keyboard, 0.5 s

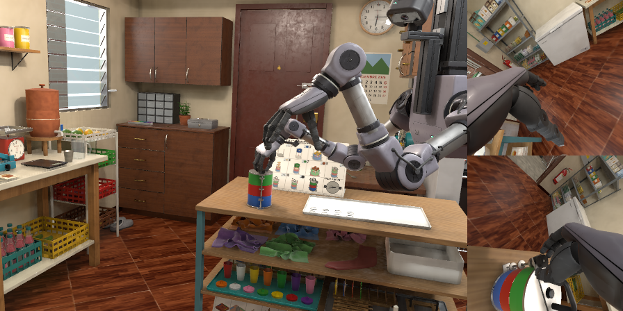R 148 390 1840, -15 96 22, -79 2 -61, 31, tips 15 24 124, 23 70 125, 5 69 125, -11 41 61, -27 38 56. L 145 143 972, 0 100 0, 100 0 1, 96, tips 15 12 123, 26 -105 124, 5 -106 125, -16 -106 122, -40 -102 103. Base. Camera 1357, 1 18 98, 100 -4 0

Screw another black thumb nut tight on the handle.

R> w1 q38 x1 ring 0 0 3 little 0 0 2
